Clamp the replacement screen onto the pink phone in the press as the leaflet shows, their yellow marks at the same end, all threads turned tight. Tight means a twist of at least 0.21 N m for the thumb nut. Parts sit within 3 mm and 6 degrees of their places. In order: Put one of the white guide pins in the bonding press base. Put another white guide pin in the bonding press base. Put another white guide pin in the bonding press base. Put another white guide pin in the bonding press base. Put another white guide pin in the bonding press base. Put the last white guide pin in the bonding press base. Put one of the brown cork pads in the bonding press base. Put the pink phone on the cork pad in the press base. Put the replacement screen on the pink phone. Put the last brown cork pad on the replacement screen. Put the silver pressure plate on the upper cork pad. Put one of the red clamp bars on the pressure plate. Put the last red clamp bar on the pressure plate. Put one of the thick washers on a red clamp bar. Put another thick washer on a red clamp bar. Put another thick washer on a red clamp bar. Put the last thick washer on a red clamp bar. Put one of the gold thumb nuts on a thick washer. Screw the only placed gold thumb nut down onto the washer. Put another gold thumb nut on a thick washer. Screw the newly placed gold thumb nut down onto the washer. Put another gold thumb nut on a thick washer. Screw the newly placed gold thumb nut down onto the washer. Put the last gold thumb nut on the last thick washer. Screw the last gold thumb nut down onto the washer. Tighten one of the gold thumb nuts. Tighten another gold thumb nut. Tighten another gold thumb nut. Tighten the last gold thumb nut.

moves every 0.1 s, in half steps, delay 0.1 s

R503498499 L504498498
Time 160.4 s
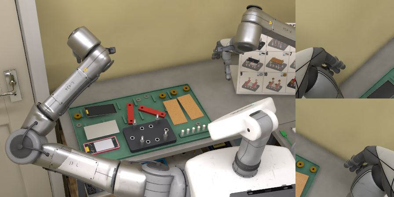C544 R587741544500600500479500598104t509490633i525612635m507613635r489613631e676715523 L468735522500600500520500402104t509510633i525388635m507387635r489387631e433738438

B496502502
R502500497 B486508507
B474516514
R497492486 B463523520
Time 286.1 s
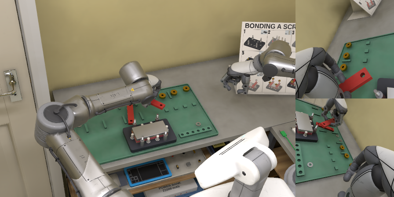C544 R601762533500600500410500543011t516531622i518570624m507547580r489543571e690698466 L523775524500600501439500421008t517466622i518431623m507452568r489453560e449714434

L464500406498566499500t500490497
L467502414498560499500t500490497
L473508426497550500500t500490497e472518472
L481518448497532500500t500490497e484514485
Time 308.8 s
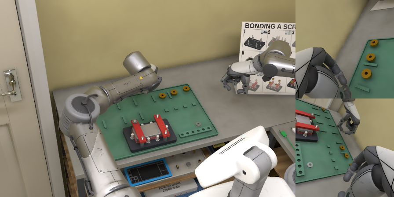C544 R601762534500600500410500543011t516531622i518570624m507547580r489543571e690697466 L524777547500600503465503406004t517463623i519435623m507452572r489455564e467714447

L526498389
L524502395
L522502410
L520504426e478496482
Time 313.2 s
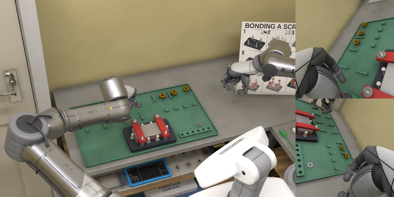C544 R601762534500600500410500543011t516531622i518570624m507547580r489543571e690698466 L500777516501600502472502404011t517468622i518429624m507453580r489457571e439710423

L381498493500490500500e468494451
L380498492500490500500e473494454
L384502493500492500500
L390508492500492500500
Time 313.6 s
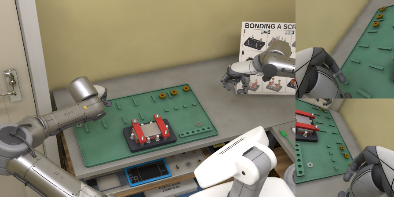C544 R601761533500600500410500543011t516531622i518570624m507547580r489543571e690697466 L471777514501600502479502402011t517468622i518429624m507453580r489457571e430708408

L411522495500492503500
L446544497
L476552498
L491546498500500500500
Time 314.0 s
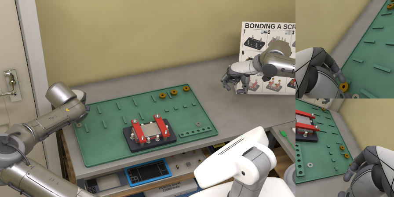C544 R601762533500600500410500543011t516531622i518570624m507547580r489543571e690697466 L458784514500600502482502402011t517468622i518429624m507453580r489457571e428711405

L500528497e502514510
hold
hold
L501498498
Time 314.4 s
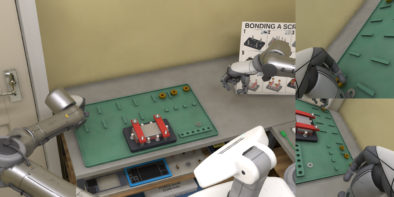C544 R601762533500600500410500543011t516531622i518570624m507547580r489543571e690697466 L458790513500600502482502402011t517468622i518429624m507453580r489457571e428714406

hold
hold
L500514497
L500528497
L500530497
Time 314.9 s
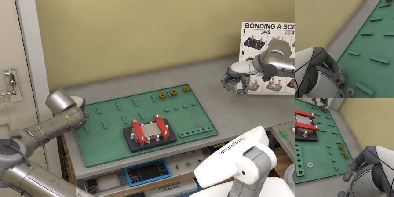C544 R601762533500600500410500543011t516531622i518570624m507547580r489543571e690697466 L458793514500600502482502402011t517468622i518429624m507453580r489457571e428716406

L500522497t500498500i500502500
L501512498t501495500i501506500
L500504497500502500500
Lt501495500i501506500
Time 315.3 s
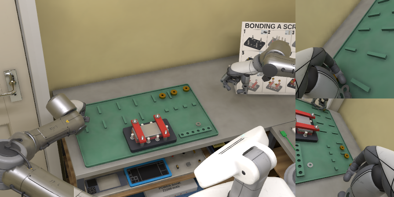C544 R601762533500600500410500543011t516531622i518570624m507547580r489543571e690697466 L458796514500600502482502402006t517465622i518432624m507453580r489457571e428718407

Lt501495500i501506500
Lt501495500i501506499
Lt500498499i500503498
Lt500496498i500505497m500500497r500500497
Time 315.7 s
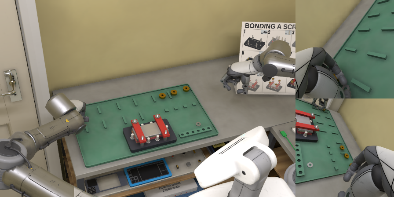C544 R601762533500600500410500543011t516531622i518570624m507547580r489543571e690697466 L458796514500600502481502402003t517463623i519435625m507453580r489457571e428718407

hold
Lt501494498i501506498m500500496r500500497
Lm500500497r500500497
Lm500500497r500500497
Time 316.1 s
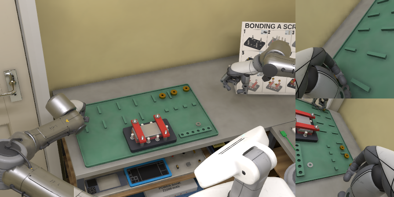C544 R601762533500600500410500543011t516531622i518570624m507547580r489543571e690697466 L458796514500600502481502402003t517463623i518435624m507453576r489457568e428718407

L500498497m500500497r500499497
L500486497
L500468497
L503442497
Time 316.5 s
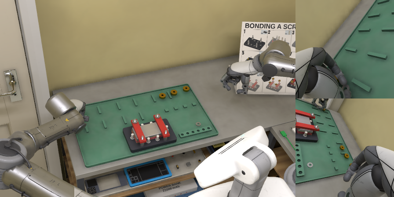C544 R601762534500600500410500543011t516531622i518570624m507547580r489543571e690697466 L457794514500600502481502402003t517463623i518435625m507453573r489456564e428718406

L509424495e505456497
L541426482e504460493
L573440467e504470495
L600466457e503486500
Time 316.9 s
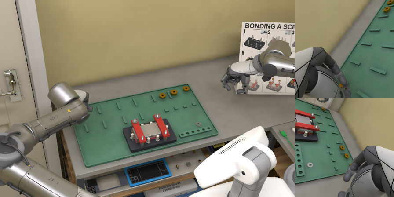C544 R601762533500600500410500543011t516531622i518570624m507547580r489543571e690697466 L466778510500600502482502402003t517463623i518435625m507453573r489456564e428708403

L615490452e505500512
L620500448e509512523
L620500448e515514533
L617500449e520510539
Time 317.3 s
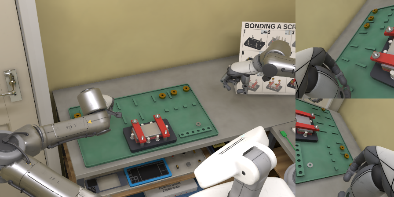C544 R601762533500600500410500543011t516531622i518570624m507547580r489543571e690697466 L488777501500600502482502402003t517463623i518435625m507453573r489456564e429709405

L612500452500498500500e524506546
L595500459
L579502467498500499500
L557504474
